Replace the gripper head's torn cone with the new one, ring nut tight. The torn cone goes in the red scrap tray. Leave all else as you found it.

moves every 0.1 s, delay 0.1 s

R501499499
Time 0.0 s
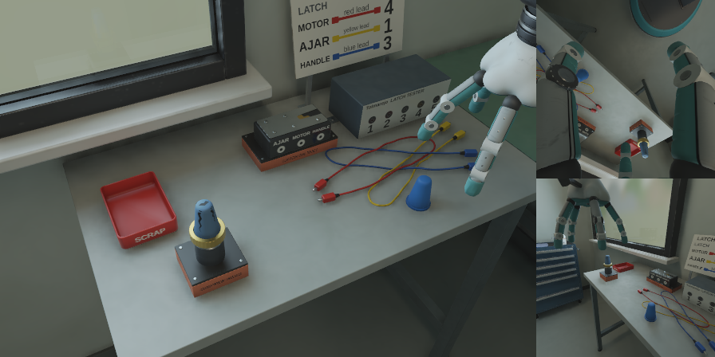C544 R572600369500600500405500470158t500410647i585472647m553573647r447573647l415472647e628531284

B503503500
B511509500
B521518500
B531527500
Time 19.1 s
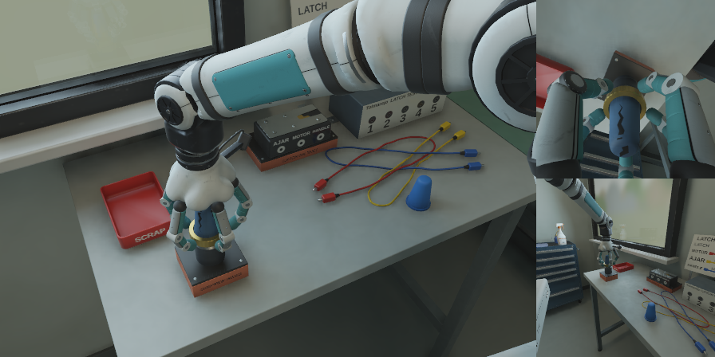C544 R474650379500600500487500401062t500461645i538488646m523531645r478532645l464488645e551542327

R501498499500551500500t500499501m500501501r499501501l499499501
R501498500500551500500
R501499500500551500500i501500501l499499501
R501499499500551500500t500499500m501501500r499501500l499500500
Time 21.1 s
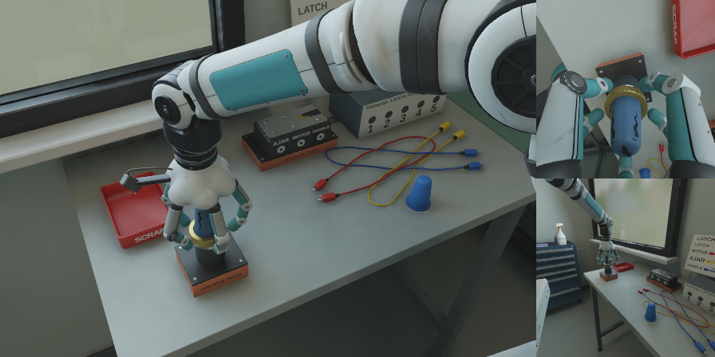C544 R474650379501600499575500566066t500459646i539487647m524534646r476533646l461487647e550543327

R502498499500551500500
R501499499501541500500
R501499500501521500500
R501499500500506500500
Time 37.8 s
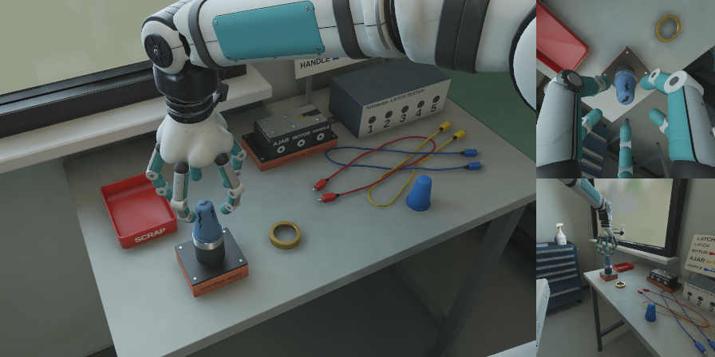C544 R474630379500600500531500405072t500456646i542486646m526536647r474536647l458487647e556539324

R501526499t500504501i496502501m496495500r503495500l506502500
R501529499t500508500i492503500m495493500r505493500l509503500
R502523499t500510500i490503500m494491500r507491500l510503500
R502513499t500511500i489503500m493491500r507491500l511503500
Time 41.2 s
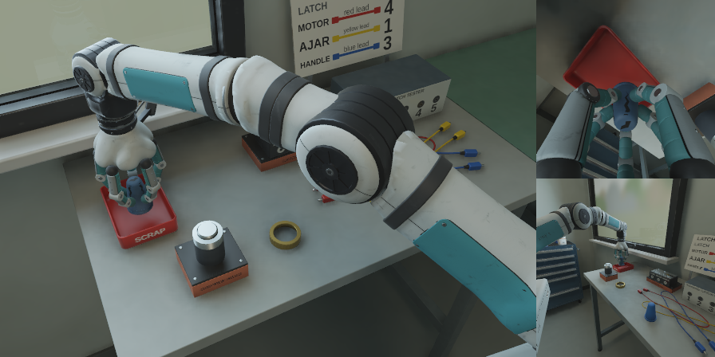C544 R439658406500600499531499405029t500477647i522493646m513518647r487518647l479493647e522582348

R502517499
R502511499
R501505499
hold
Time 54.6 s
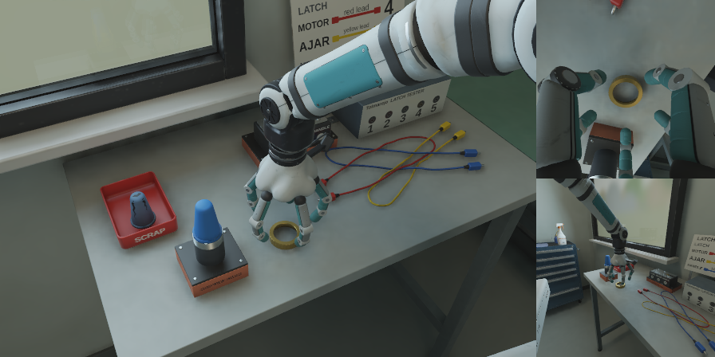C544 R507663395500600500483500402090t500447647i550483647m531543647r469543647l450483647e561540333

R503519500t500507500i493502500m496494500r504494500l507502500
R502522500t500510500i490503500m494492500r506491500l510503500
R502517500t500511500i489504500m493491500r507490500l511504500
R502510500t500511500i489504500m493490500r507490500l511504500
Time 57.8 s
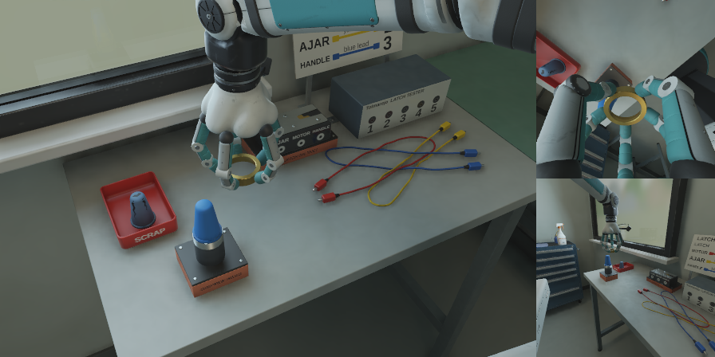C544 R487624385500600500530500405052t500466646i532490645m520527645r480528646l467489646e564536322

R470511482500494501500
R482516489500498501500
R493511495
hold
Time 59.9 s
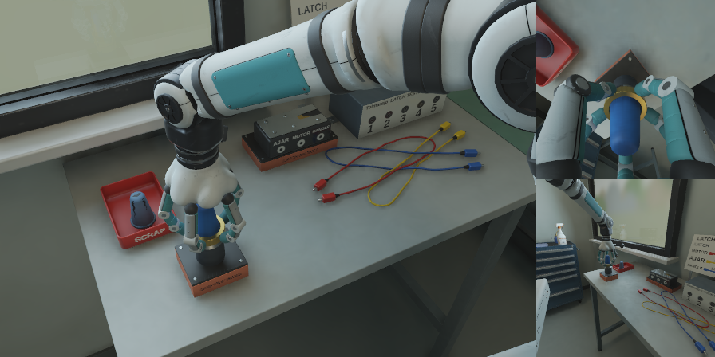C544 R474649379500600500538500407052t500466645i532490645m520527645r480528646l467490645e551543327

R501499500500524500500
R501499499500538500500
R501499499501548500500
R501499500500552500500
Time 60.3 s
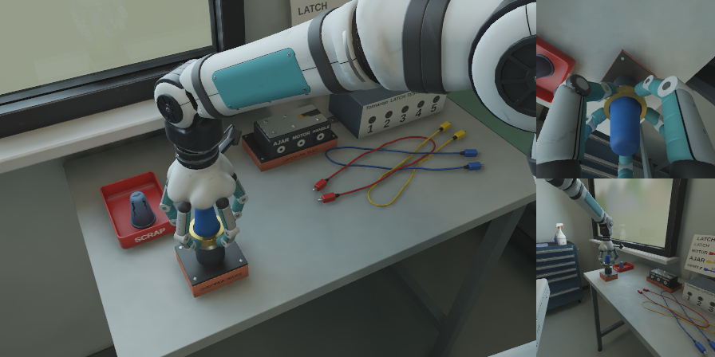C544 R474650379500600500506500400052t500466645i532490645m520527645r480528646l467490646e551543327

R501499500500552500500
R501499500500553500500
R501499500500553500500
R501499500500553500500
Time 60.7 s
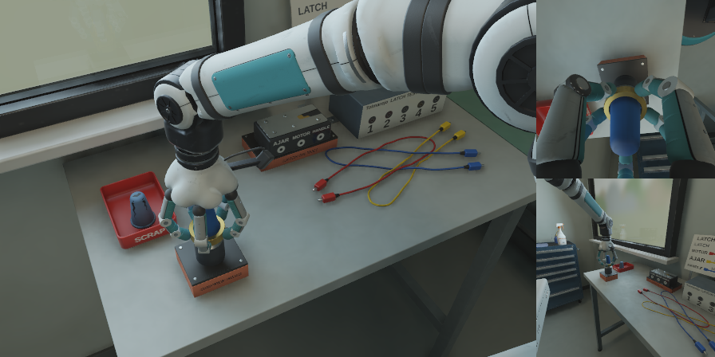C544 R474650379500600500434500425052t500466645i532490645m520527645r480528646l467490645e551542327

R501499500500553500500
R501499500500552500500
R501499500500552500500
R501499500500553500500
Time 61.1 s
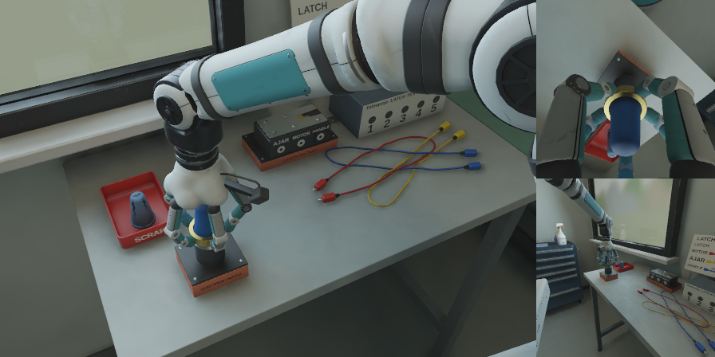C544 R474650379500600500400500494052t500466645i532490645m520527645r480528646l467490645e551542327

R501499500500553500500
R501499500500553500500
R501499500500553500500
R501499500500552500500
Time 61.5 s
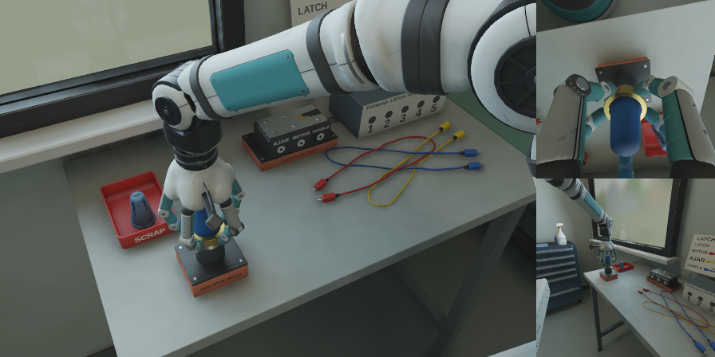C544 R474650379500600500426500567052t500466645i532490645m520527645r480528646l467490646e550543327

R501498500500552500500
R501498500500553500500
R502499500500553500500
R502499500500553501500
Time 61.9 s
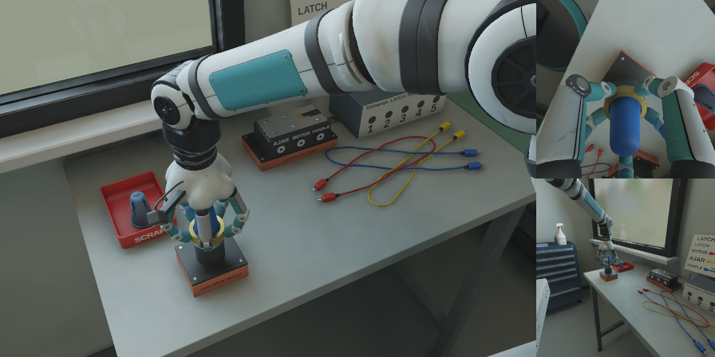C544 R474650379501600500495500600052t500466645i532490645m520527645r480528646l467489646e550543327

R502498500500553501500
R502498500500553500500i468509482m478474482r520469479l535510479
R501499500500552500500
R501498499500552500500
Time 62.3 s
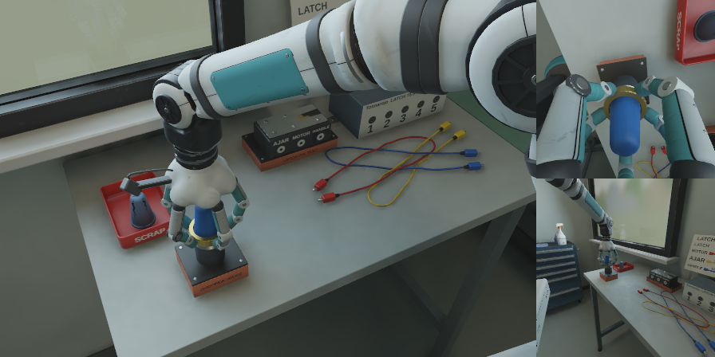C544 R474650379500600499568500573052t500466645i532490645m520527645r480528646l467489646e550543327

R501498499500553500500
R501499499500551500500
R501498499500535500500
R501498499500514500500
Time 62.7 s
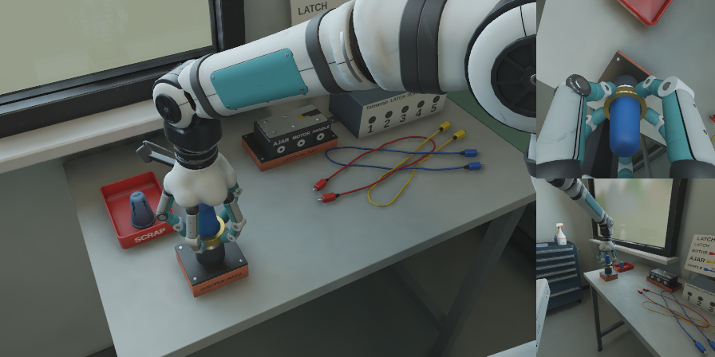C544 R474650379500600499600500504052t500466645i532490645m519528645r479528646l467489646e550543327

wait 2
Rt500516493i479505491m486483491r514480489l523508490
Rt500503499i496501499m497497499r503496499l504501499
R501499499500499500500t500499500i500499500m501500500r500500501l499500500
R501499499500498500500r499500500
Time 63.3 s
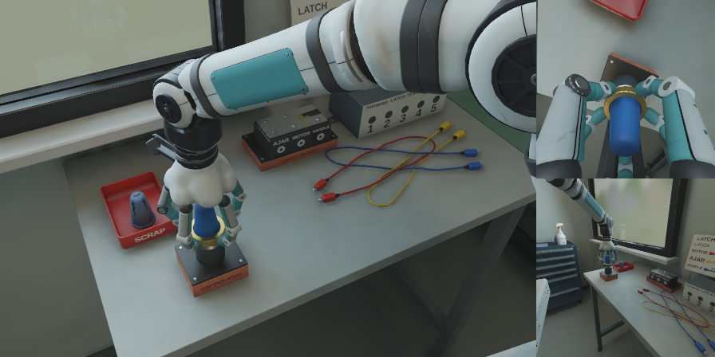C544 R474650379500600499600500492054t500465646i533490646m520529646r479529646l466489646e550543327

R501499499500498500500t500499500i500500499m500500499
R501500499500497501500i500500499r500500499l500500499
R501499499500494501500t500497500i503499500m501502500r498502500l497499500
R502499500500488500500m502502500r498503499
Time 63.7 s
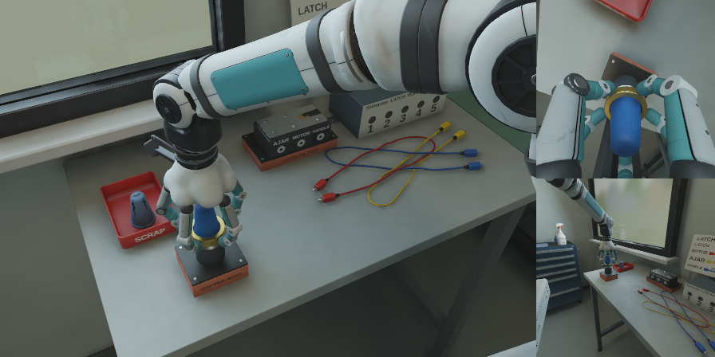C544 R474650379500600499600500497058t500464646i535490645m521530646r478530646l465488646e550543327

R501499500501473500500m502502500
R501499500501457500500t500499500i502499500r499502500
R502498499500449500500t500498500l498500500
R502499499500448500500i502499501m501501501r500501501
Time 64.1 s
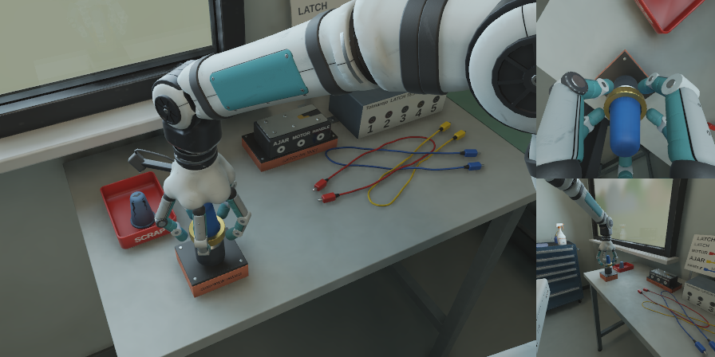C544 R474650379500600500590500543063t500461646i537489646m523532646r476532646l463487646e550543327

R502499499500449500500t500498501
R501499499500448500500i501499501m501501501
R501499500500448500500
R501499500500448500500
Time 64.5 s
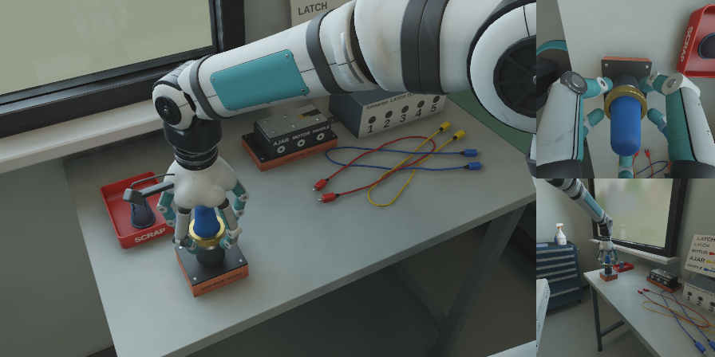C544 R474650379500600500534500594067t500459647i539488647m524533647r476533647l461487646e550543327

R501498499500448500500l500500501
R501498499500448500500
R502499499500449500500
R502499500500449500500
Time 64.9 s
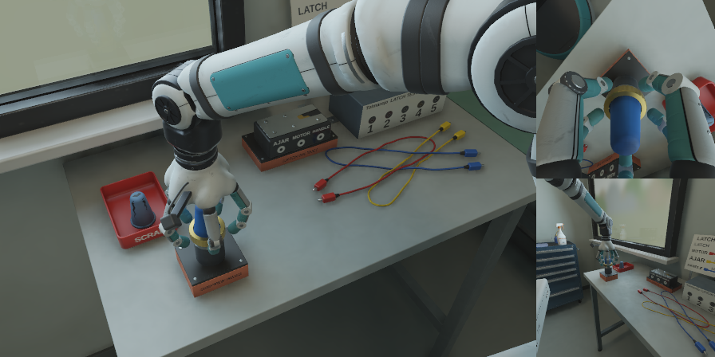C544 R474650379500600500458500591067t500458647i539487647m524534647r476533647l461487647e550543327

R501499500500448500500
R501499499500448500500
R501499499500448500500
R501498499500448500500
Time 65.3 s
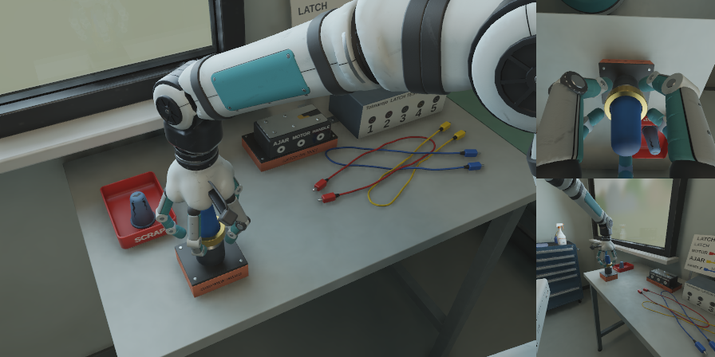C544 R474650379500600500406500535067t500458647i539487647m524534647r476533647l461487647e551542327

R501499500500448500500
R501499499500448500500
R502499499500448500500
R502498499500448500500
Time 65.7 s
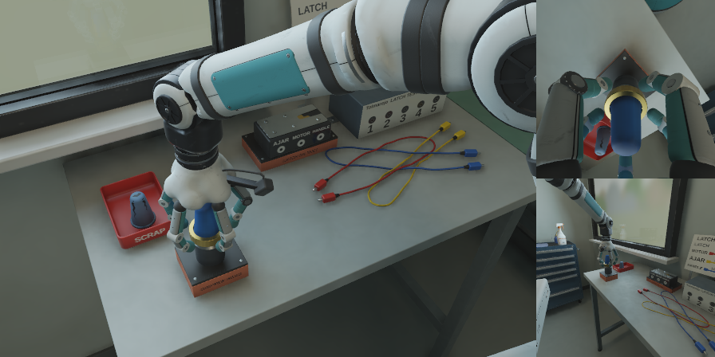C544 R474650379500600500409500459067t500458647i539487647m524534647r476533647l461487647e551543327

R501499500500449500500
R501499499500449500500
R501499499500448500500
R502498499500448501500
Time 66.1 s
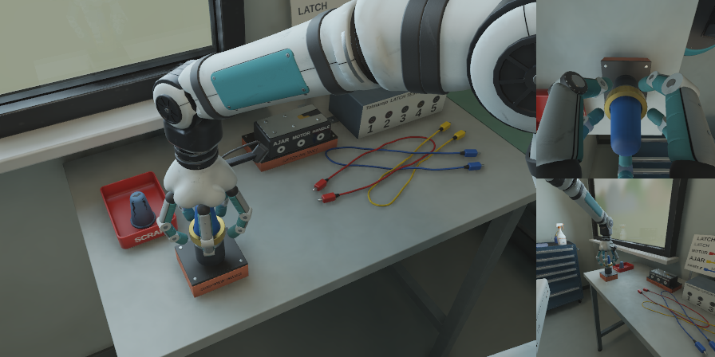C544 R474650379500600500464500407067t500458647i539487647m524534647r476533647l461487647e550543327

R502499499500449501500
R501499500501466500500
R501499500501486500500
hold
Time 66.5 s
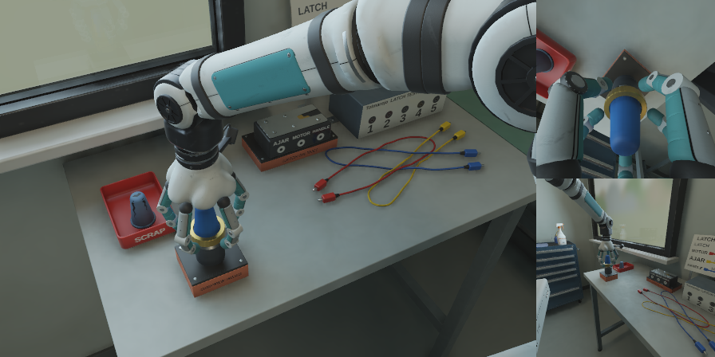C544 R474650379500600500523500403067t500458647i539487647m524534647r476533647l461487647e551542327

hold
R501499499500501500500t500502500i499500500m499499500r501499500l502500500
R501499499500502500500t500505500i495502500m497496500r503496500l505502500
Rt500506500m497495500l506502500
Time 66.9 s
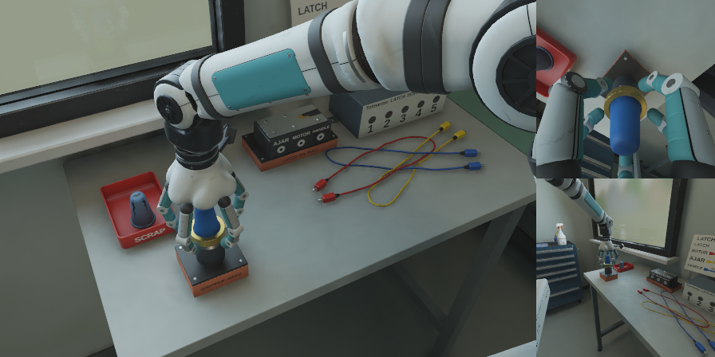C544 R474650379500600500523500403065t500460647i539487647m524533647r476533647l462487647e551542327

R501498499500502500500t500506500i495502500m497495500r503496500l506502500
R501498499500503500500t500506500i495502500m497495500r503496500l506502500
R501499499500507500500t500500499i499500500m499499500r503496500l501500500
R502499499500524501500t500507497i491503497m494493497r504493497l509503496
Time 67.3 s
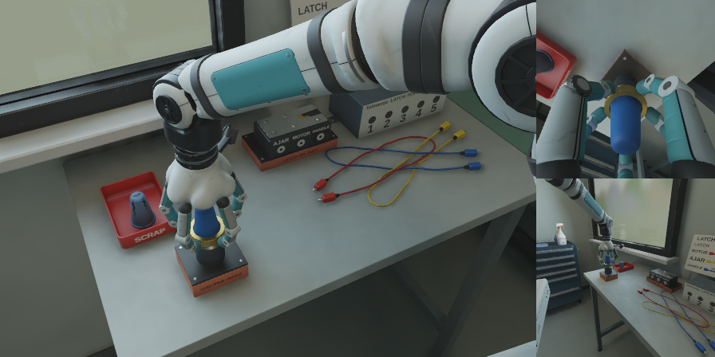C544 R474649379500600500519500402056t500464648i535489647m522529647r479529647l466489648e551542327

R502499499500542501500t500517493i478507490m486482490r512483491l522507490
R502499500500551500500t500525489i468511483m480474483r518474484l533510482
R501499500500552500500t500527486i465512479m478471479r521471480l537511478
R501498499500553500500t500526487i467511481m479472480l536510479
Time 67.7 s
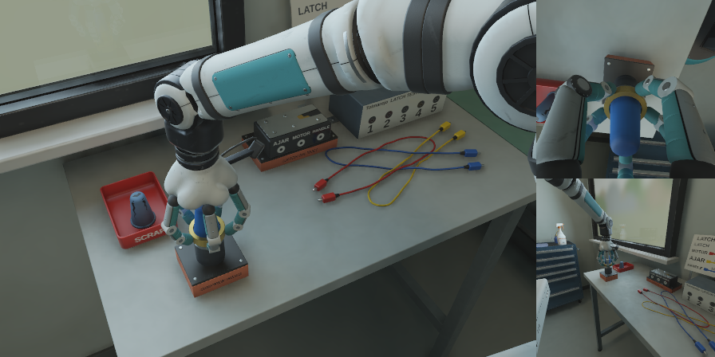C544 R474650379500600500458500409052t500466646i532490646m520527646r480528646l467490647e551542327

R501498499500553500500t500525488i467510481m479472481r520472481l535510480
R501498499500553500500r520471481
R501498499500553500500
R501498500500552500500
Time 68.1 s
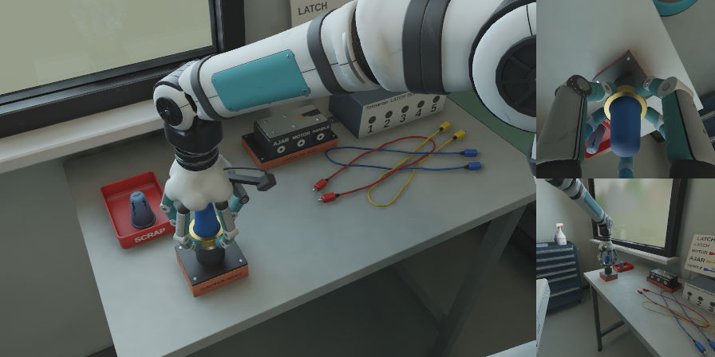C544 R474650379500600501406500466052t500466646i532490646m521527646r480528646l467490647e551542327

R501498500500552500500
R501498500500553500500
R501498500500553501500
R501498500500553501500
